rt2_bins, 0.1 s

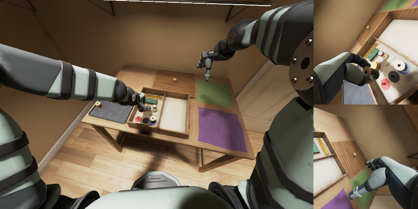R 529 -238 300, 0 0 -100, 100 0 0, 81, tips 13 -10 103, 18 89 104, 3 90 105, -11 90 102. L 481 57 131, 0 2 -100, -96 27 0, 23, tips 12 -21 104, 20 -54 105, 5 -58 105, -8 -36 47. Base. Head -3 51. Camera 129 -5 577, 63 -4 -78, -6 -100 0

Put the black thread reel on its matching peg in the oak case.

0 128 128 128 128 128 128 0 128 128 128 128 128 128 128 128 128 128 128 128 125 126 115 128 128 128 229 128 128 128 128 128 128 128 128 128 128 128 128 128 128 128 128 128
